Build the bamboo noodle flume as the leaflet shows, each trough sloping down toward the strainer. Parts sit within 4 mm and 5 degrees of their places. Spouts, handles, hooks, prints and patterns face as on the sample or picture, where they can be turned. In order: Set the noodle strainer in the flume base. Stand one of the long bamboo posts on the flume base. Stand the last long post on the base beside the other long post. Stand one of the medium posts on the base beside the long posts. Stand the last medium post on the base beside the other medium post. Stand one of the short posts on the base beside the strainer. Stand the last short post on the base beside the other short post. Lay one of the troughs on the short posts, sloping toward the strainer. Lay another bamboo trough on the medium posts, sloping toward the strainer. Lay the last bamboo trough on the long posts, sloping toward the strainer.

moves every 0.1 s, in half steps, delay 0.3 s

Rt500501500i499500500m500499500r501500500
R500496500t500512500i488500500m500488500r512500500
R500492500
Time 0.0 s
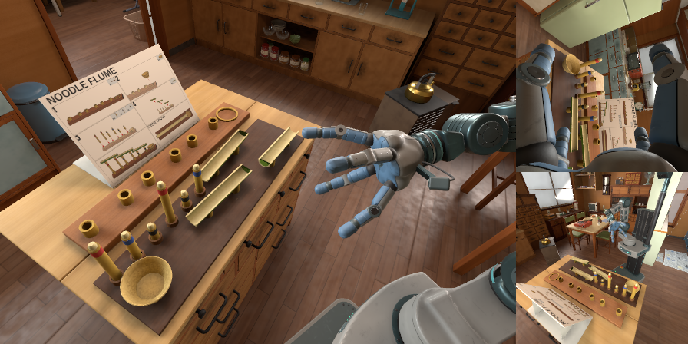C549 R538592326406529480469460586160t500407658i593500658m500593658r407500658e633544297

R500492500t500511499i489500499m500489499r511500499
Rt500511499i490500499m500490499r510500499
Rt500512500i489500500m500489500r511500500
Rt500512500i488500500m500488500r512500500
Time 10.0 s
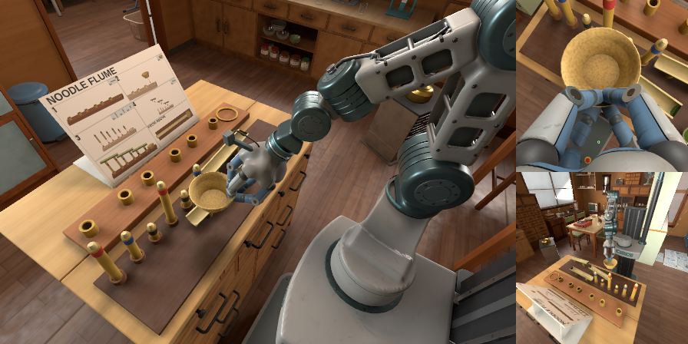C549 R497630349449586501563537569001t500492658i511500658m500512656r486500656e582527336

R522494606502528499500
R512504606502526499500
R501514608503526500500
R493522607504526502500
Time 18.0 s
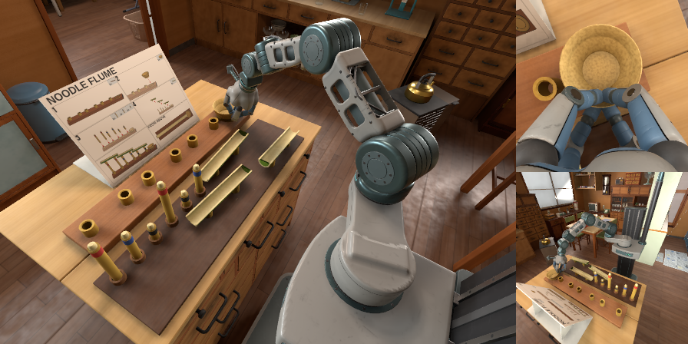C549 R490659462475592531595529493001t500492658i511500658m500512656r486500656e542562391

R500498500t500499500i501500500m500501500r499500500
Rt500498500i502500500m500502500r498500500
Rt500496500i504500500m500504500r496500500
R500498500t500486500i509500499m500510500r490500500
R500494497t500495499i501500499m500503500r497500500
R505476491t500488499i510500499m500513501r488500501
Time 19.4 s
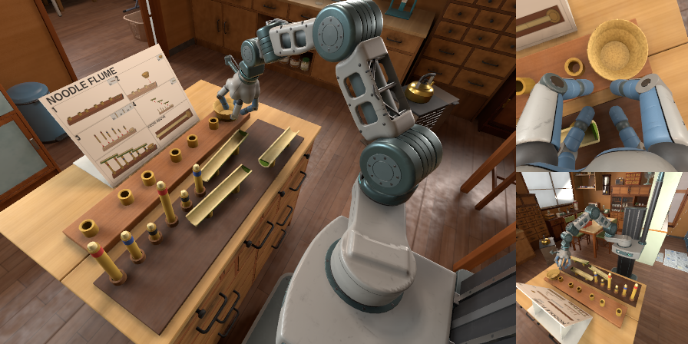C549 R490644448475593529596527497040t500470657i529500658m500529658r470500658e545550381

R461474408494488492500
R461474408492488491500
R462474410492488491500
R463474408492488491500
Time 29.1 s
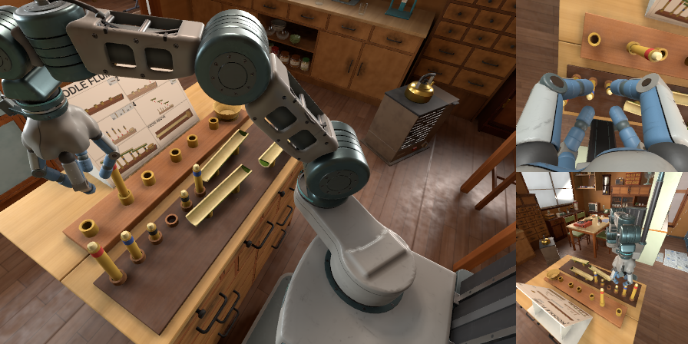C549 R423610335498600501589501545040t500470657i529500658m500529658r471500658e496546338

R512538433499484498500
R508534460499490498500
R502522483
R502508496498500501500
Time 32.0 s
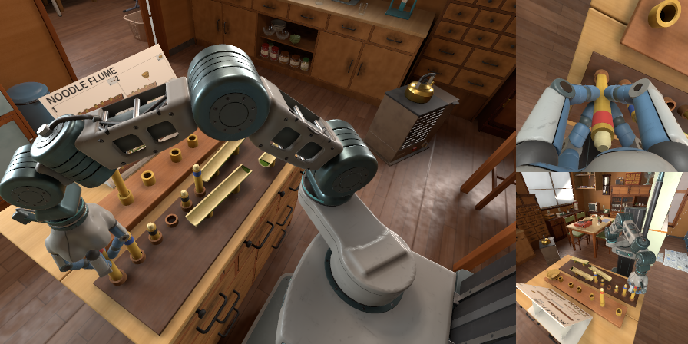C549 R427642311498600500579501561015t500483656i517500656m500517657r483500656e495551327

R443472566500518500500
R435482575499520498500
R433484576500520500500e445536522
R435486572500520500500e444542520
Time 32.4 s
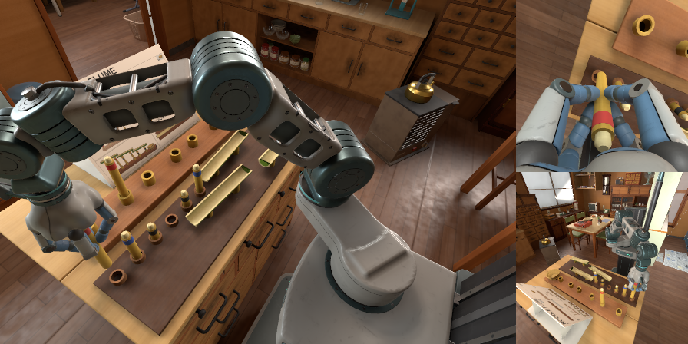C549 R423631316498600500582502557015t500483656i517500656m500517657r483500656e493550329

R441492567500520500500
R455504550501514502500
R471514531501508502500
R487510516501504502500
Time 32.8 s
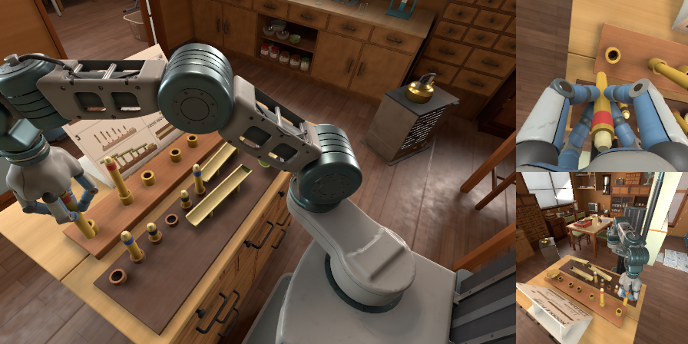C549 R409628332499600500590501544015t500483656i517500656m500517657r483500656e482557334

hold
R500500500
hold
R500502500
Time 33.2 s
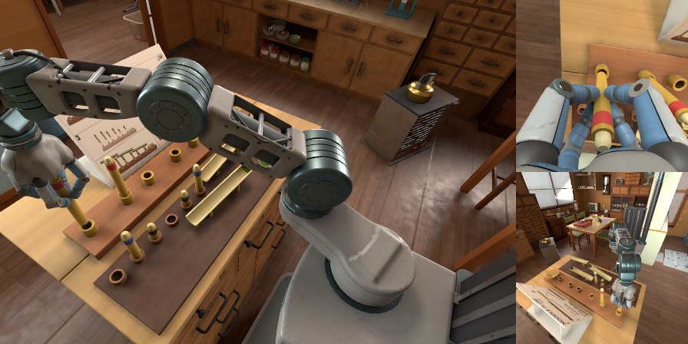C549 R402629340499600500593501537015t500483656i517500656m500517657r483500656e475562336

R502512499500500497500
R503522497502500496500
R500526497
R500522497
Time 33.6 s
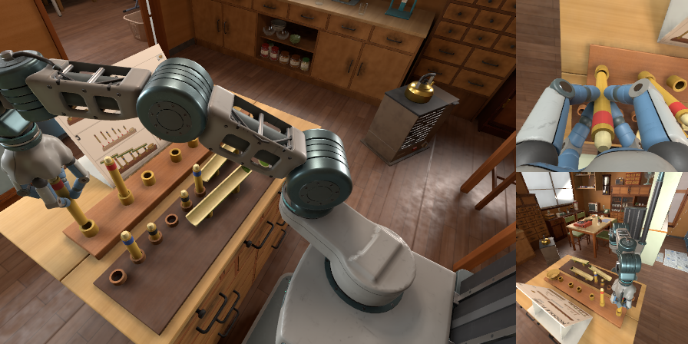C549 R402629340498600500593502537015t500483656i517500656m500517657r483500656e475562336

R500522500
R500526500
R500534500
R503538500
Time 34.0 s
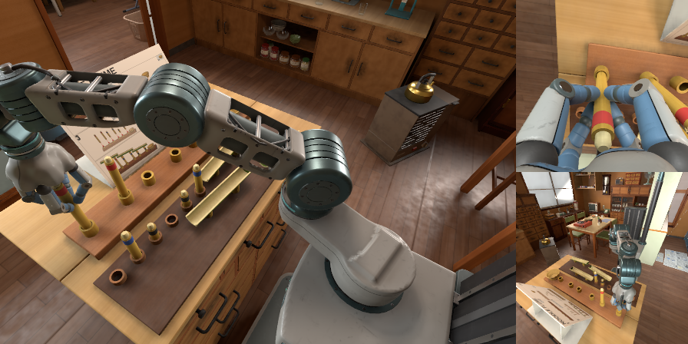C549 R402634339500600501593500537015t500483656i517500656m500517657r483500656e474564335

R503538500
R500534500
R500524500
hold
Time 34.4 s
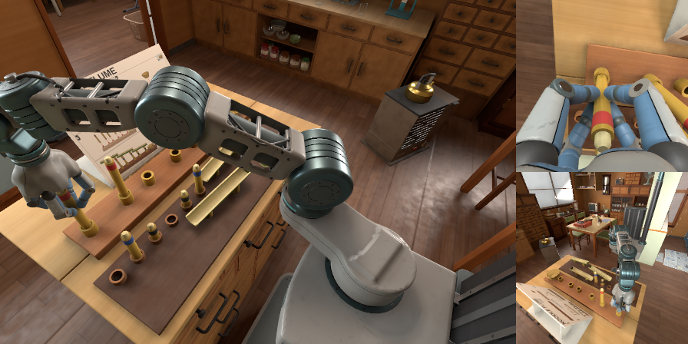C549 R402639339500600501593500537015t500483656i517500656m500517656r483500656e474565335

hold
R503510500t500509496i486500493m500486493r514500493
R503500500t500500501i500500501m500500501r500500501
R500498500t500498500i502500500m500502500r498500500
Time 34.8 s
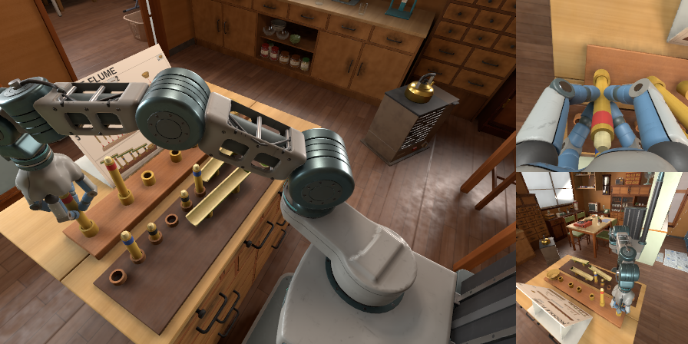C549 R402641339499600501593500537015t500483656i517500656m500517656r483500656e473566335

R500500500t500496499i504500499m500504499r496500499
R500500500t500491499i509500499m500509499r491500499
R500494500t500490501i510500500m500510500r490500500
R500474500t500494501i507500501m500507501r493500501e503498500
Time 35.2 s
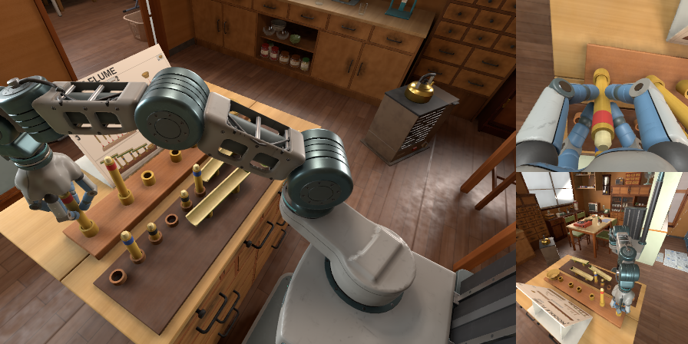C549 R402641339500600501593500537020t500481657i520500657m500520657r480500657e474566335

R500452500
R501430502t500499501
R503416500
R512418493
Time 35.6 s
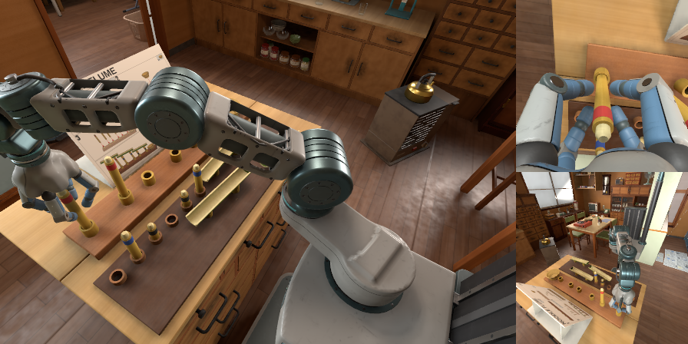C549 R402637339500600501593500537038t500471657i529500657m500529657r471500657e474565335

R527434486500498500500
R555474475500494500500e552446501
R579514466500490500500
R590532462500488500500
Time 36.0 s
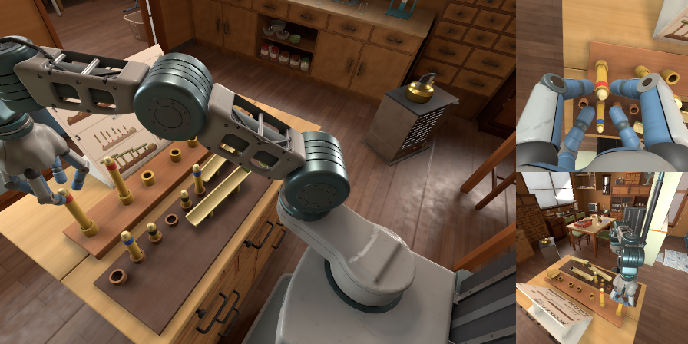C549 R404620338500600501593500538040t500470658i529500657m500529657r471500657e475559334

R589534460498490501500
R583536463498490501500
R577538465499490498500
R556538474499494498500
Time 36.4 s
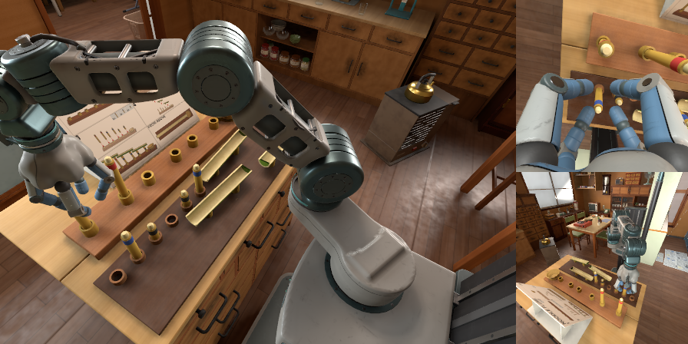C549 R420623331499600501590501544040t500470658i529500657m500529657r471500657e490548334

R531534485499496498500
R513520494
hold
hold
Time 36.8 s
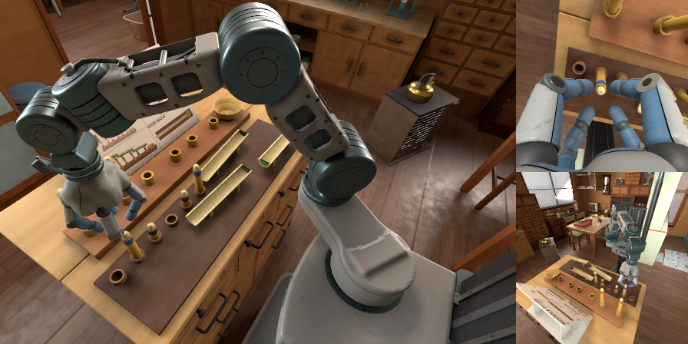C549 R435631325498600501587501549040t500470658i529500657m500529657r471500657e503542334

hold
R500522500
R500546500t500504500i497500500m500497500r503500500
R500564500t500506498i493500498m500493498r507500498
R500570500t500505500i496500500m500496500r504500500e484530500
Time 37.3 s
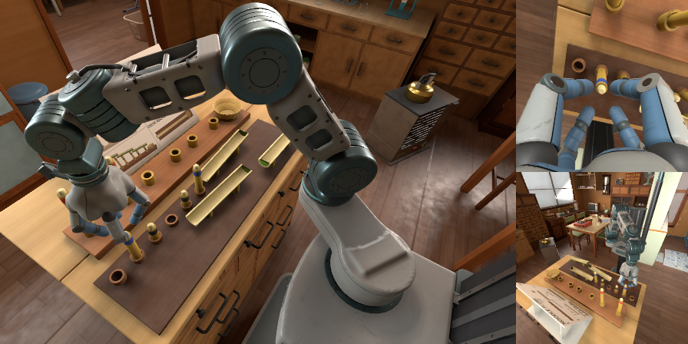C549 R436633324499600501587501550040t500470658i529500657m500529657r471500657e503542334

R501562502t500505501i497500501m500496501r504500501e484528500
R501548502t500503501i498500501m500497501
R500526500t500505500i496500501m500496501r504500501
R500508500t500506499i495500500m500495500r505500500
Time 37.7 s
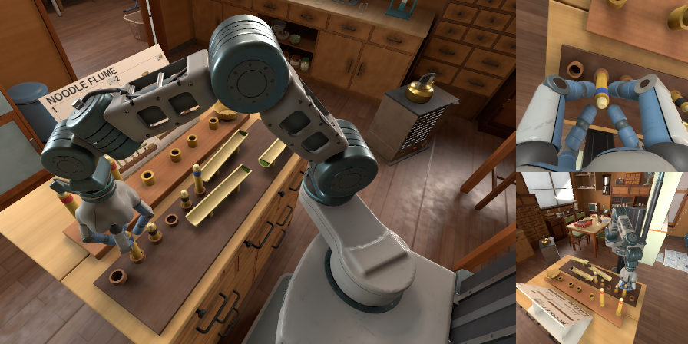C549 R435645324499600501587501550030t500476657i524500656m500525656r476500656e500547333

Rt500506500i495500500m500494500r506500500
Rt500503500i495500500m500494500r506500500
Rt500500499i495500500m500499499r501500499
Rt500506497i493500497m500491496r508500496
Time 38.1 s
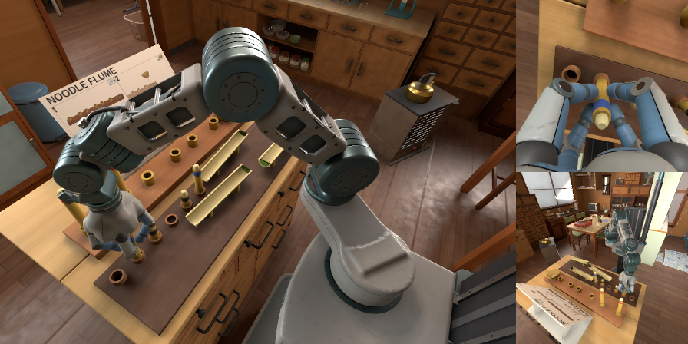C549 R436652324499600501587501550021t500481658i521500658m500521658r479500658e497549333

Rt500514493i483500490m500480489r520500489
R500496500t500516492i479500487m500476487r523500487
R500476500i480500488
R500452503
